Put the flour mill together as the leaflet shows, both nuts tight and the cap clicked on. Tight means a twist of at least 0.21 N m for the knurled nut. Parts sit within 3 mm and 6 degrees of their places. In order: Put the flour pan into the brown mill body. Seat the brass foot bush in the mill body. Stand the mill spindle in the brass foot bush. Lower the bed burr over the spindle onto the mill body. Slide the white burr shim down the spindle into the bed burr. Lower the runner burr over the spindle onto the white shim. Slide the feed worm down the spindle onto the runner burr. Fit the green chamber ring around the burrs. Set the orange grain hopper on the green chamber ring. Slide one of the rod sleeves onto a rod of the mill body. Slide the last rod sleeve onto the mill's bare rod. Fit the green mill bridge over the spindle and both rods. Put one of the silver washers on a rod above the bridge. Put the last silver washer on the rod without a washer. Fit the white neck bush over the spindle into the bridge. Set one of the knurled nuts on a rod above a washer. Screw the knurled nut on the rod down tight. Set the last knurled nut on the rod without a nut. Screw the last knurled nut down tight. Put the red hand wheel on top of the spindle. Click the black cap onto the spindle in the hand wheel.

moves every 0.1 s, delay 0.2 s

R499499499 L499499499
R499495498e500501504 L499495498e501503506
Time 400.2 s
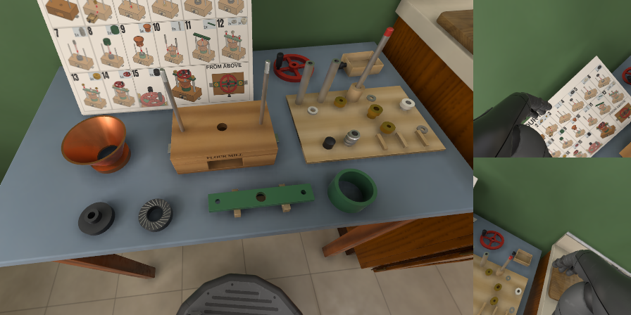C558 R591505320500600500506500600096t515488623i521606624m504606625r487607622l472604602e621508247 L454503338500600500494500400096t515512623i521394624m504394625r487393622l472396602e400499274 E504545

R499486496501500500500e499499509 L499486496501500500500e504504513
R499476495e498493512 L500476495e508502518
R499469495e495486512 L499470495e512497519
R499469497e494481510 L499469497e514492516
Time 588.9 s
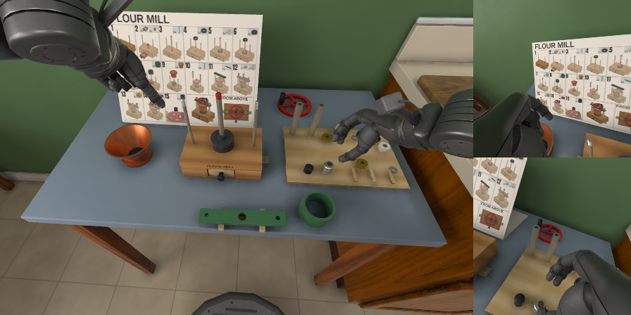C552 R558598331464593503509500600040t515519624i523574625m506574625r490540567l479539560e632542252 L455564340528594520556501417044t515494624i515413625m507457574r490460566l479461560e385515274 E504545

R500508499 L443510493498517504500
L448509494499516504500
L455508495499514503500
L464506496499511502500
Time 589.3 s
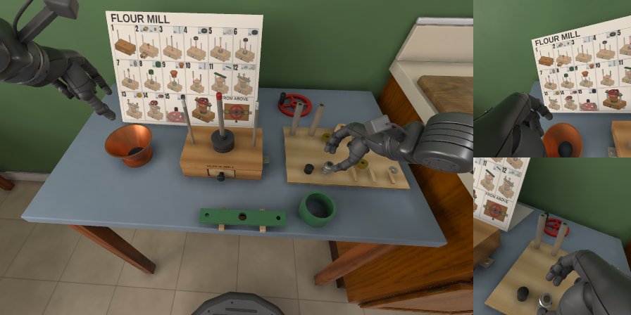C552 R557606331463593502506500600040t515519624i523574625m506574625r490540567l479539560e632543254 L431569337527596511534501406044t515494624i515413625m507457574r490460566l479461560e367536254 E504545

L475504497499508502500
L484502498499505502500
hold
hold
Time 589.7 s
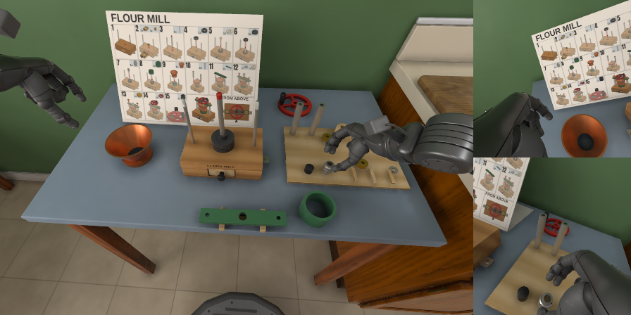C552 R557606331463593502506500600040t515519624i523574625m506574625r490540567l479539560e632543254 L418571336526596506521500402044t515494624i515413625m507457574r490460566l479461560e365543247 E504545

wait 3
R501499500 L501499499
R502499500 L502499500
hold
hold
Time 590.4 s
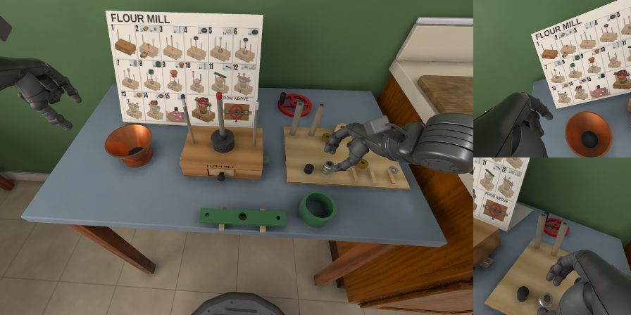C552 R557606331463593502506500600040t515519624i523574625m506574625r490540567l479539560e632543254 L417572336525597505520500402044t515494624i515413625m507457574r490460566l479461560e364543247 E504545

hold
L500499499
Lt500502500i500496499m499499502
Lt500514499i501483496m499495515r500500506l500500502
Lt499528494i503473492m498466538r498485535l500498521
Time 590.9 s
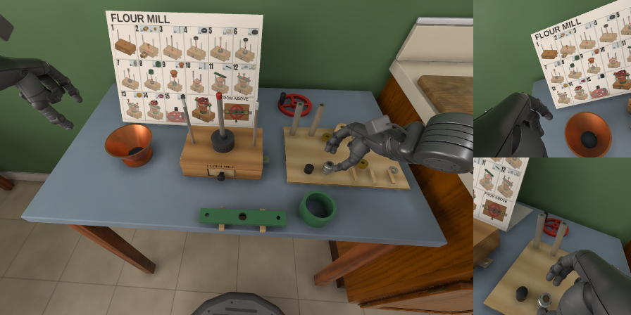C552 R558606331463593502506500600040t515519624i523574625m506574625r490540567l479539560e632543254 L417572336525597505520500402044t515494624i515413625m507457574r490460566l479461560e365543247 E504545

Lt500535485i505466485m498436536r496447548l496472543
Lt500528484i505477489m499424516r498421532l490431533
Lt498515488i503485490m500450497r500427502l488421503
Lt500505495m500478494l494447483
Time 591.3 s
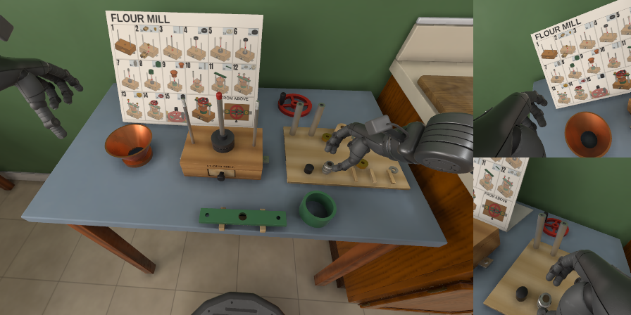C552 R558606331463593502506500600040t515519624i523574625m506574625r490540567l479539560e632543254 L417572336525597505520500402096t515531612i520377612m504395616r487411616l474431605e364543247 E504545

Lt501501498m500491496r500484492l500479483
Rt500501500i500499500m500499500 Ll502493492
R500503500t500503500r500500499 Lm500497498l501496495
R500507500t500501500
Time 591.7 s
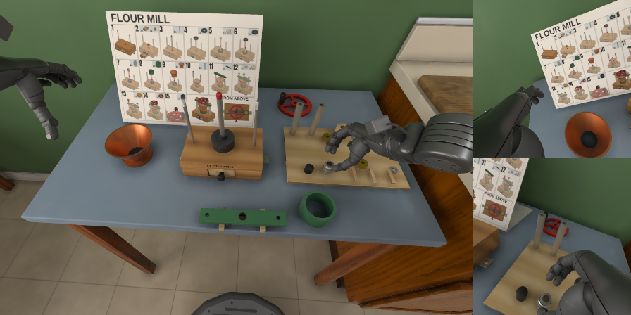C552 R558606331463593502506500600040t515519624i523574625m506574625r490540567l479539560e632543254 L417572336525597505520500402096t515536607i521371607m504372610r488371605l469378588e364543247 E504545

R500512500t500503500i500498500m500499500
R501515500t501509498i500495499m500496499r500500498l500500498
R501515499t499500500i501500500m500500501r499500500l499500500
R501512499t500498500i500501500m500500501r500500501l500500501
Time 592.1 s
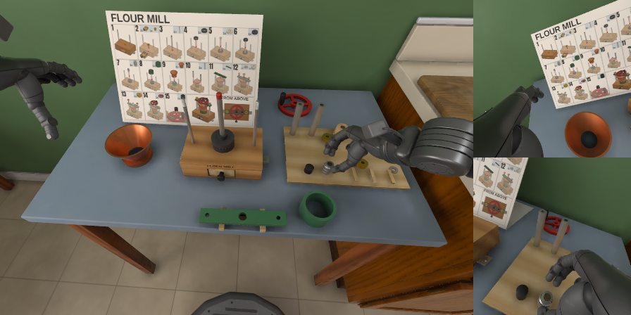C552 R558609331463593502506500600036t515522624i523572625m506573625r490540566l479539560e632544255 L417572336525597505520500402096t515536607i521370607m504370608r487370605l469375583e365543247 E504545

R500507499i500501501r500500501l500500501
hold
hold
Ri500498500m500498500
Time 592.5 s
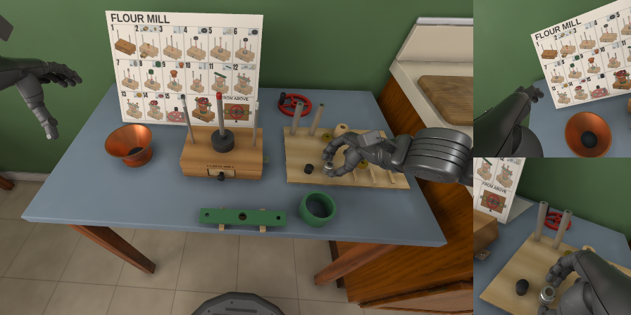C552 R558613331463593502506500600035t515522624i524572626m506572626r490540566l478539560e632546255 L417572336525597505520500402096t515536607i521370607m504370608r487370605l469375583e364543247 E504545

Rt500504500i500493499m500494499
hold
Ri500494500m500494500
Rt500503500i500496500m500495500
Rt500503500i500496500m500495500
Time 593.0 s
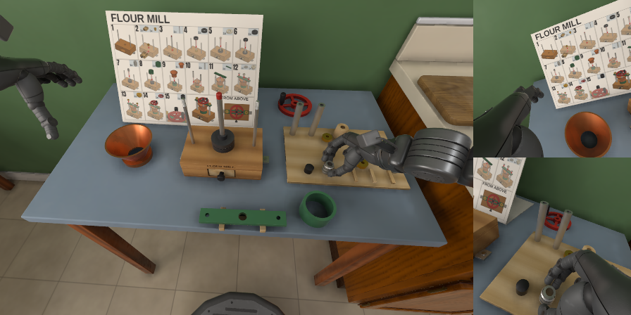C552 R558613331463593502506500600026t515525624i524565625m506567625r490540566l478539560e632546255 L417572336525597505520500402096t515536607i521370607m504370608r487370605l469375583e364543247 E504545

Rt500503500i500495500m500495500
Rt500499500i500495500m500499500
Rt500504499i500499499m500498499
Rt501512497i499497498m500496497r500500497l501500497
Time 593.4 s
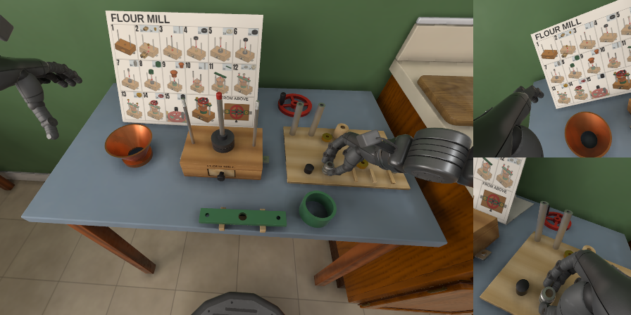C552 R558613331463593502506500600020t515527624i524561626m506562626r490540566l478539560e632546255 L417572336525597505520500402096t515536607i521370607m504370608r487370605l469375583e364543247 E504545

Rt501515496i499496498m499495497
Rt501511497i499496499m499495498r500500497
Rt500510498i499495499r500500497l501500497
Rt500510498m500494498
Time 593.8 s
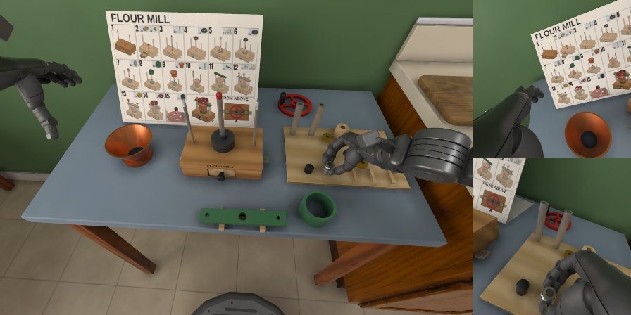C552 R558613331463593502506500600017t516529624i524561625m506562625r490540563l479539557e632546255 L417572336525597505520500402096t515536607i521370607m504370608r487370605l469375583e364543247 E504545

Rt500511498i499494498m500493498r500500497l500500498
Rt500512497i499494498r500500497l500500498
R500497500t500513497l500500498
R500491500i499494498r500501497l500501498
